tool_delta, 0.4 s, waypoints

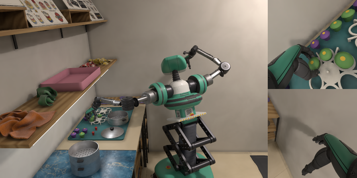R 502 541 2257, 0 100 1, -41 -1 91, 96, tips 15 -12 123, 21 106 124, 4 106 125, -13 107 122, -28 104 102. L -444 848 1812, 0 100 0, 97 0 -26, 38, tips 15 -18 124, 24 -72 126, 6 -71 125, -10 -42 56, -22 -42 51. Base. Camera 885, -2 31 95, 100 8 0

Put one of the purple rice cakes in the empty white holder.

R499500500499500500500 L494499480501500500510t500503500i500496500m500495500r500501506l501503505 B500500499
